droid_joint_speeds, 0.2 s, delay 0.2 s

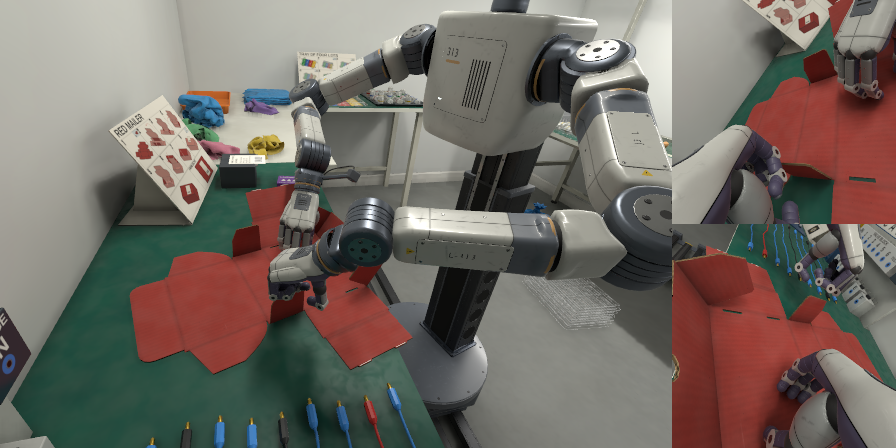R joints 55 37 -86 105 43 -47 27, 485 -38 17, 1 0 -100, 64 77 1, 41, tips 15 19 124, 21 75 125, 4 74 125, -12 75 122, -28 77 109. L joints 56 44 -71 89 77 -44 -17, 593 147 67, 5 -6 -100, -60 80 -8, 5, tips 16 -17 107, 20 -31 83, 6 -44 75, -10 -40 67, -21 -39 60. Torso joints 730. Base. Camera 773 556 496, -45 -73 -52, -87 49 6

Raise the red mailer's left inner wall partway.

[-0.01, -0.01, 0.00, 0.00, -0.02, 0.00, 0.01, 0.73, 0.000, 0.000, 0.000, -0.002, -0.009, -0.002, 0.000, 0.000, 0.000, 0.000, 0.000, 0.000, 0.000, 0.000, 0.000, -0.18, 0.40, -0.04, 0.30, 0.10, 0.19, -0.12, 0.94, 0.000, 0.000, 0.000, 0.000, 0.000, 0.000, 0.000, 0.000, 0.000, 0.000, 0.000, 0.000, 0.000, 0.000, 0.000, 0.004, 0.000, 0.000, 0.00]
